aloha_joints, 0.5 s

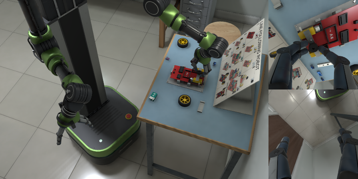R joints 12 -7 109 -41 -98 -99, 395 -359 981, 0 0 -100, 17 99 0, 126, tips 0 -75 146, 12 74 147, -12 74 147. L joints 13 28 45 -11 -112 -16, 528 343 878, 0 0 -100, -100 5 0, 26, tips 0 22 145, 12 -22 147, -12 -21 146. Torso joints 806. Base. Camera 1031 -566 2059, -45 40 -80, 71 71 -5
[0.225, 0.496, 0.787, -0.190, -1.951, -0.287, 0.21, 0.000, 0.022, 0.145, 0.012, -0.022, 0.147, -0.012, -0.021, 0.146, 0.207, -0.130, 1.910, -0.708, -1.706, -1.731, 1.00, 0.000, -0.075, 0.146, 0.012, 0.074, 0.147, -0.012, 0.074, 0.147, 0.806, 0.000, 0.000, 0.000]

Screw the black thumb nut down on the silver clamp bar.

[0.182, 0.443, 0.876, -0.391, -1.889, -0.622, 0.14, 0.000, 0.021, 0.145, 0.012, -0.018, 0.146, -0.012, -0.014, 0.146, 0.207, -0.130, 1.910, -0.707, -1.706, -1.732, 1.00, 0.000, -0.075, 0.146, 0.012, 0.074, 0.147, -0.012, 0.074, 0.147, 0.806, 0.000, 0.000, 0.000]
